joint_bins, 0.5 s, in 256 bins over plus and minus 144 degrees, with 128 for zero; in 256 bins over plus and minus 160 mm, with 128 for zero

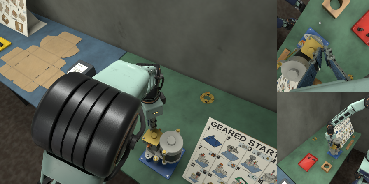R joints 18 26 33 114 -19 46 -120, 455 73 1027, -1 0 -100, 56 83 0, 10. Torso joints 442. Base. Camera 163 -159 1719, 45 42 -79, 58 -81 -10

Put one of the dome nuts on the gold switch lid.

118 126 116 128 136 127 176 12 128 128 128 128
